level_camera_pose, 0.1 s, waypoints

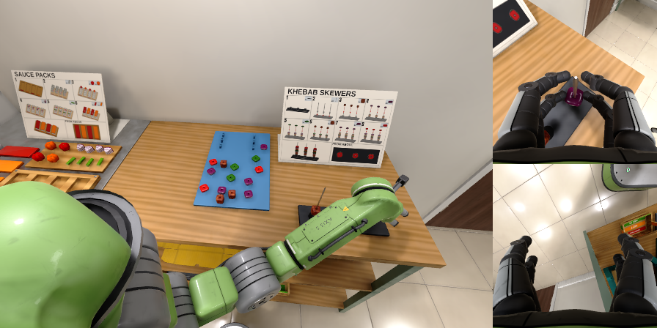R 544 745 6, 0 100 0, -88 0 48, 126, tips 18 -74 147, 18 74 147, -18 74 147, -18 -74 147. L 418 552 354, 59 71 38, 54 0 -84, 14, tips 18 16 144, 18 -14 144, -18 -21 146, -18 21 146. Base. Head 29 46. Camera 1504, 0 72 70, 100 0 0
R636686252500600500412500548126t500500500i500500500m500500500r500500500 L605638338559571538554500416014t500500500i500500500m500500500r500500500 B500500500 E500500

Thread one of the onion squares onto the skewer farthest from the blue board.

L605638339559571538554500416020t500505501i500494501m500501499r500499500 B500500501 E499500
